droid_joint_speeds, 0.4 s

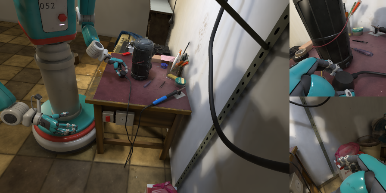R joints 30 36 -70 54 23 41 93, 329 -94 454, 8 94 -34, 100 -8 0, 63, tips 10 -8 81, 14 69 82, 3 70 83, -8 70 80, -19 69 68. L joints -27 12 -14 116 -59 -65 143, 227 217 488, 62 5 -78, 0 -100 -7, 27, tips 11 -11 82, 14 -48 83, 3 -47 83, -7 -26 40, -14 -26 36. Torso joints 97. Camera 749 -223 928, -49 59 -64, 69 71 14

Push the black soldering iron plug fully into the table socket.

[0.00, -0.01, 0.00, -0.02, 0.00, 0.01, 0.00, 0.00, 0.000, 0.000, 0.000, 0.000, 0.000, 0.000, 0.000, 0.000, 0.000, 0.000, 0.000, 0.000, 0.000, 0.000, 0.000, 0.03, 0.00, -0.05, 0.27, 0.09, -0.20, -0.25, 0.80, -0.007, 0.017, 0.012, 0.002, -0.009, 0.006, 0.001, -0.009, 0.008, 0.000, 0.000, -0.003, -0.001, -0.001, -0.003, 0.002]
